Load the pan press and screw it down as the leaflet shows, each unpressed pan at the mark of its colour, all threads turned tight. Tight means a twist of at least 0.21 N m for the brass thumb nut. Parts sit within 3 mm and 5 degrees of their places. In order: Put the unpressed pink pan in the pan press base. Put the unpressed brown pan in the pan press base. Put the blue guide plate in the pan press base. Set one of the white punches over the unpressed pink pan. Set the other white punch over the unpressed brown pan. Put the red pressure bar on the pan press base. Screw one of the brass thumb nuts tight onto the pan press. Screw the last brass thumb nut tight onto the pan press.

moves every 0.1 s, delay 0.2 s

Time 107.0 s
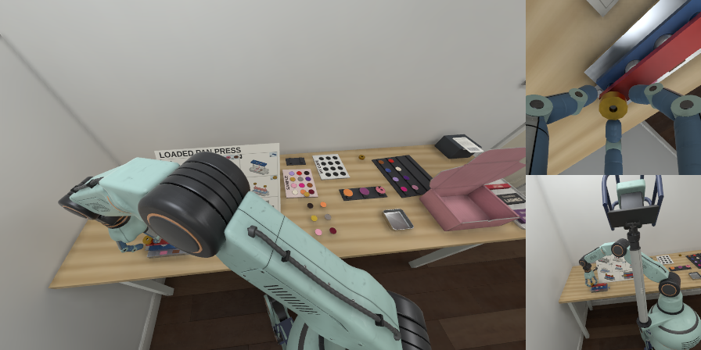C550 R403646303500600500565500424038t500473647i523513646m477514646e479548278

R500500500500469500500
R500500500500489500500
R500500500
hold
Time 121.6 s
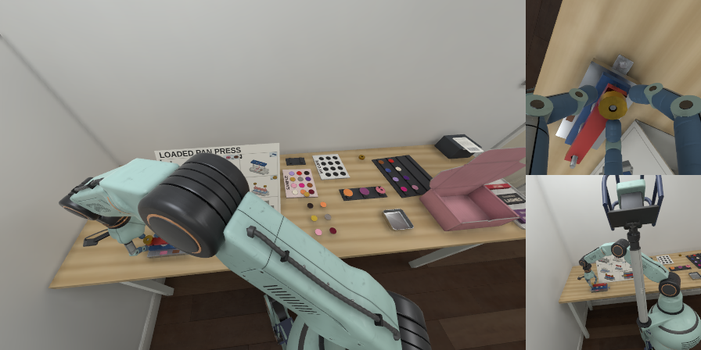C550 R403647303500600500472500596038t500473647i523513647m477514647e479548278

R500500500501448500500
R500500500501446500500
R500500499500447500500
R500500500500448500500
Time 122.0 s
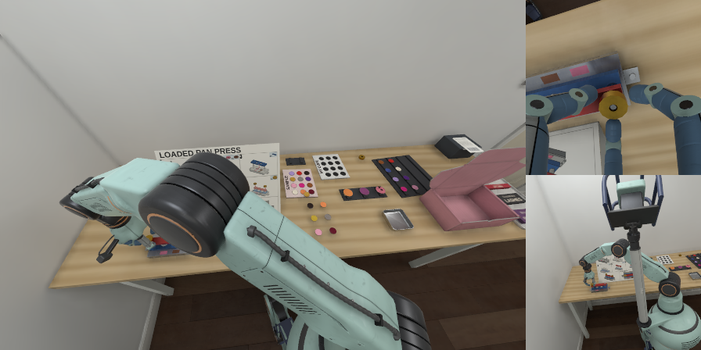C550 R403647303500600500407500537038t500473647i523513647m477514647e479548278

R500500500500448500500
R500500500501447500500
R500500500501447500500
R500500500500448500500
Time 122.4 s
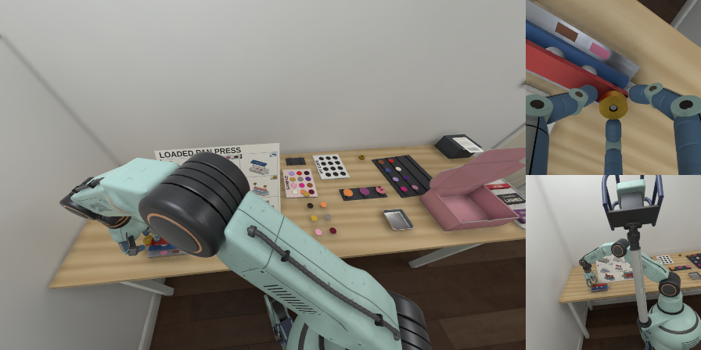C550 R403647302500600500405500470038t500473647i523513647m477514647e479548278

R500500500500451500500
R500500500500468500500
hold
hold
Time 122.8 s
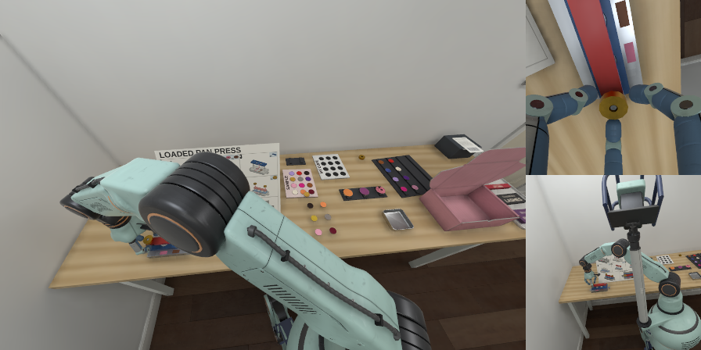C550 R403647302500600499449499414038t500473647i523513647m477514647e479548278

hold
R500500500501501500500t500505500i496498500m504497500
R500500500501502500500
R500500500500503500500t500505500i496498500m504497500
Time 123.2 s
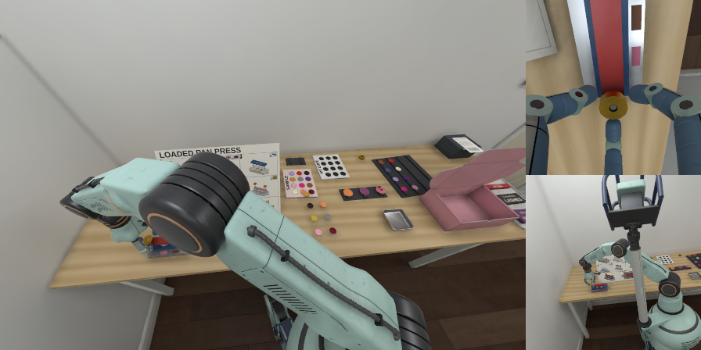C550 R403647302500600500452500412037t500474647i523513647m477513647e479548278

R500500500500503500500t500505500i495498500m505497500
R500500500500503500500t500505500i496498500m505498500
R500500500500504500500t500501500i499500500m501500500
R500500500500506500500t500505497i495497497m506497497
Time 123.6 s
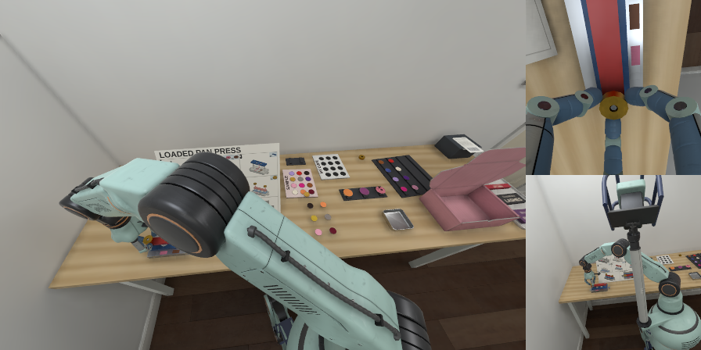C550 R403647303500600500448500415026t500479647i518511647m482510647e479548278

R500501500500509500500t500509495i489494494m510493494
R500500500499521500500t500511495i486492493m513491493
R500500500499534500500
R500500500500542500500i487494494
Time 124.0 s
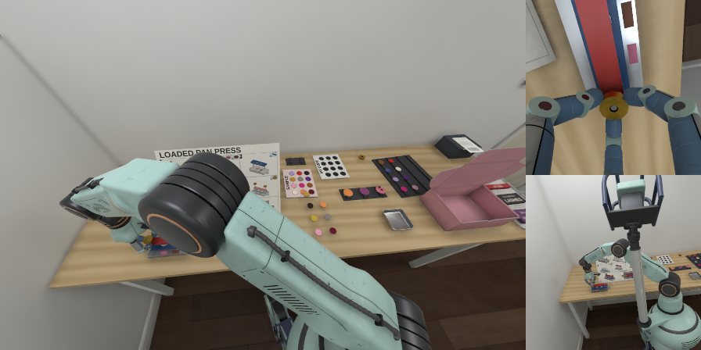C550 R404647303500600500429500430023t500480646i518509646m483510646e479548278

R500499500500546500500t500508497i489496495m510493495
R500499500499547500500t500509496i488495494m511492494
R500500500499548500500t500510496i487495494
R500500500500549500500t500509496i488496495m510492494
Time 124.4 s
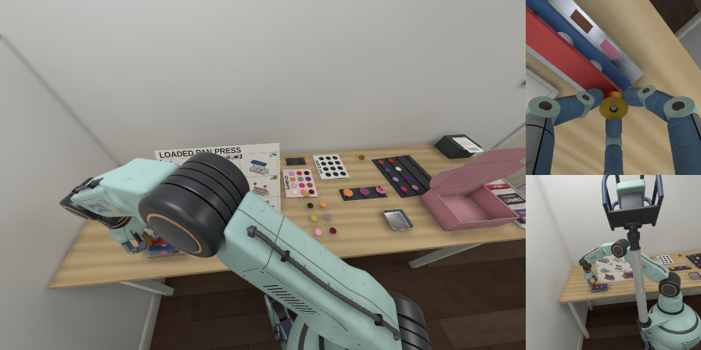C550 R404647303500600500402500482023t500480646i518509646m483510646e479548278

R500499500500548500500t500510496i487495494m511491494
R500500500500548500500
R500500500500547500500
R500499500499547500500
